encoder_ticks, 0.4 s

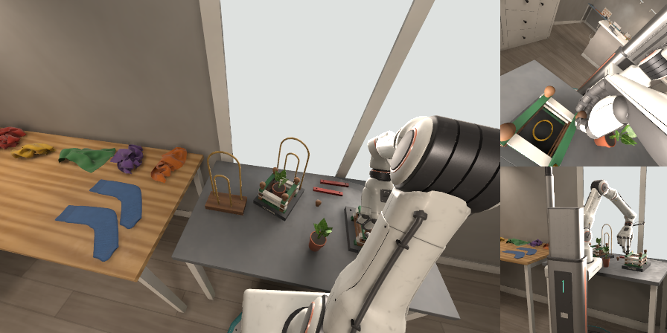R joints 28 23 105 -47 106 129, 384 -253 143, -1 -1 -100, -100 9 1, 15, tips 21 50 176, 34 84 178, 8 89 178, -14 58 82, -31 58 75. Torso joints 502. Base. Camera 23 159 792, 71 3 -70, 4 -100 0
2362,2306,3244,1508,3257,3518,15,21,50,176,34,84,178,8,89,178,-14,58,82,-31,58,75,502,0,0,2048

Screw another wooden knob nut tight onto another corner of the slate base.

2488,2344,3184,1708,3311,3781,1,23,69,170,32,74,175,8,80,174,-14,60,80,-31,59,73,502,0,0,2048
